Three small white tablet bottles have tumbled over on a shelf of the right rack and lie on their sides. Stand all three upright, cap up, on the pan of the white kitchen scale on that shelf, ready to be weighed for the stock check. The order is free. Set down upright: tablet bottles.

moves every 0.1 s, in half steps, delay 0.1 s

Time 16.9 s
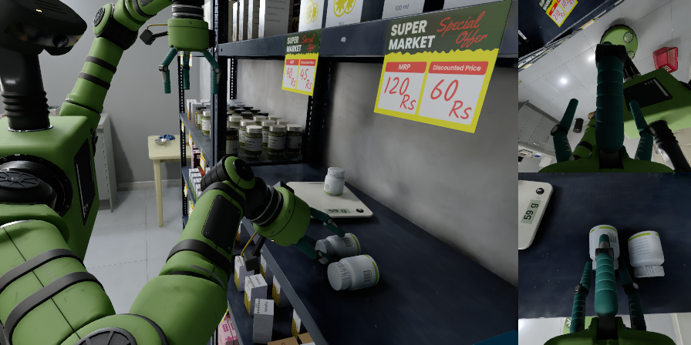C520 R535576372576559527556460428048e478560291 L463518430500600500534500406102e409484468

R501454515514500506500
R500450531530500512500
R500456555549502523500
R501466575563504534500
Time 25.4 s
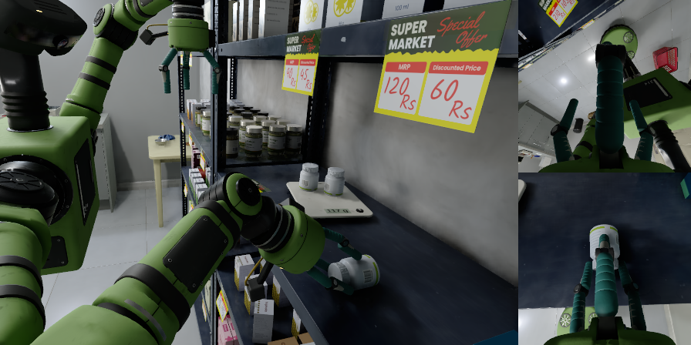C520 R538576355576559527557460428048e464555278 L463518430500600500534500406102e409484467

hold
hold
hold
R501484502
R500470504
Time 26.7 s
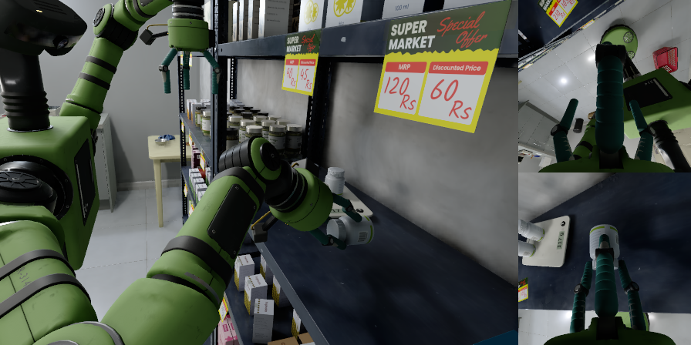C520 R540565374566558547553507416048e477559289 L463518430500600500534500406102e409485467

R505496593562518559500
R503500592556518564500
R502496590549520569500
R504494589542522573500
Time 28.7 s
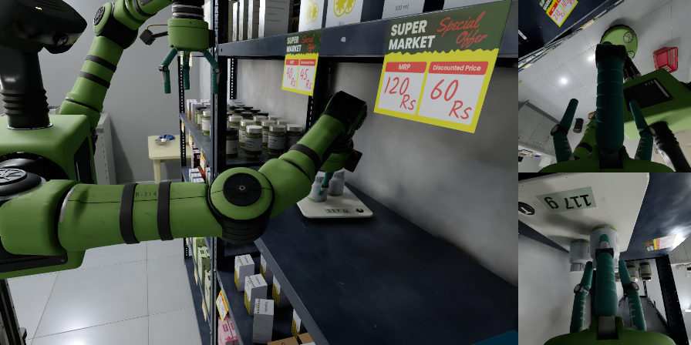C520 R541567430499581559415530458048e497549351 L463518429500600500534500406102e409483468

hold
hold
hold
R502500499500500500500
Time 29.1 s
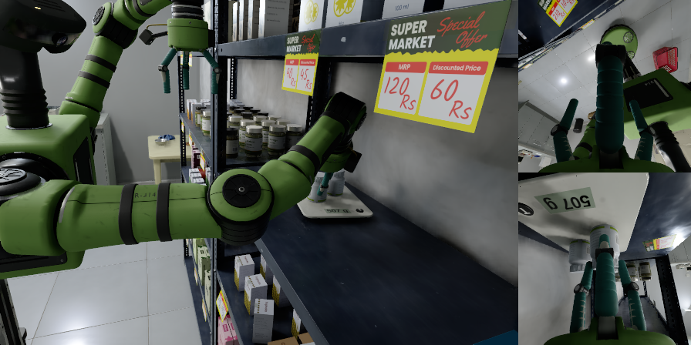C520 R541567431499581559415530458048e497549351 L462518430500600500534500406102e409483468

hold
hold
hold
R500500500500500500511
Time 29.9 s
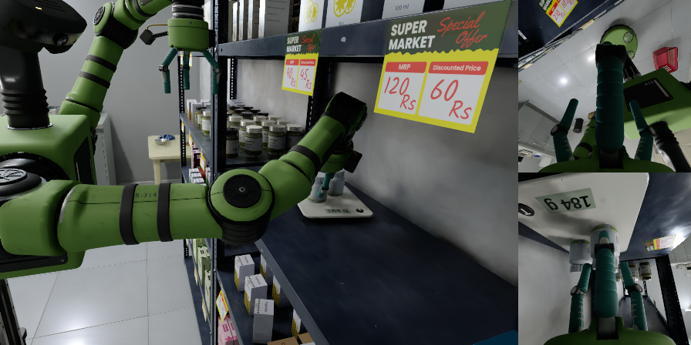C520 R541567430499581559414530458059e497549351 L463518430500600500534500406102e409483468

R500486487
R498474472504500500500
R486464453513500500500
R476466438525500501500
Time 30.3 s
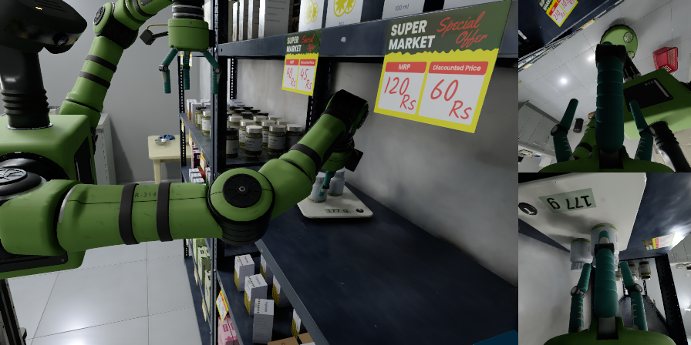C520 R541565429499580560414530458059e497549349 L463518430500600500534500406102e409483468

R465472433534500501500
R463482438536500500500
R468490453530500501500
R478494473519498502500
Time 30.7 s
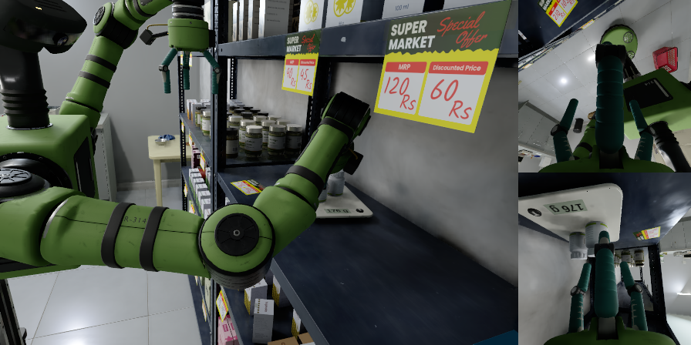C520 R535559417499567574414538465059e496559329 L463518429500600500534500406102e409483468

R488498488
hold
R498500501500500500500
hold
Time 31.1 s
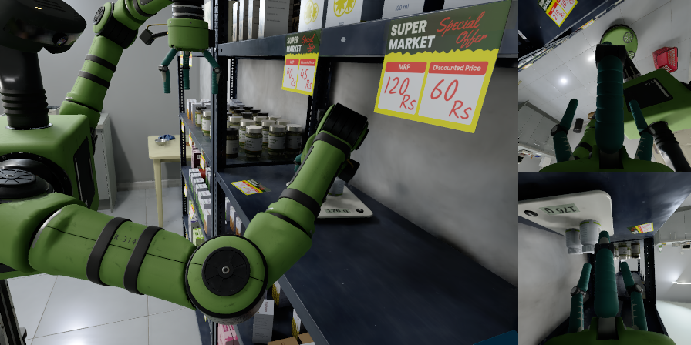C520 R533559415498563578414539466059e495561326 L463518430500600500534500406102e409483468

hold
hold
hold
hold
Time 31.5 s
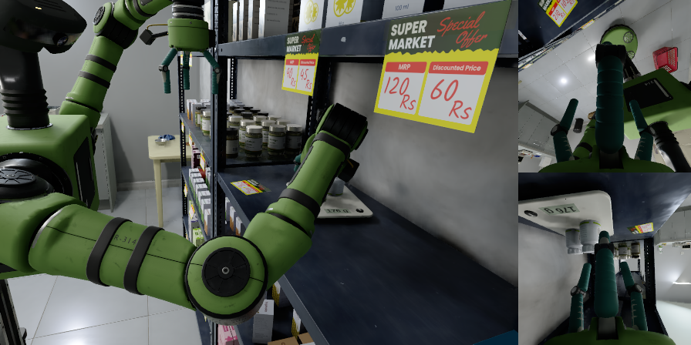C520 R533559415499563578414539467059e495561326 L463518429500600500534500406102e409483468

hold
hold
hold
hold
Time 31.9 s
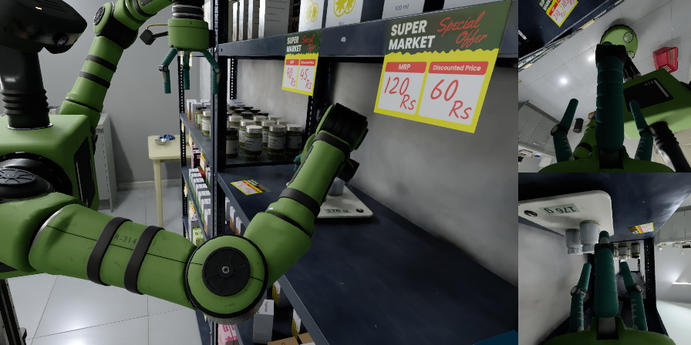C520 R533559415499563578414539467059e495561326 L463518430500600500534500406102e409483468

hold
hold
hold
hold
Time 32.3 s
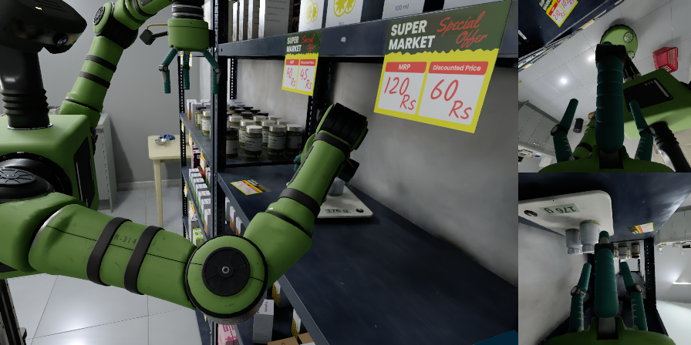C520 R533559415499563578414539467059e495561326 L463518430500600500534500406102e409483468

done
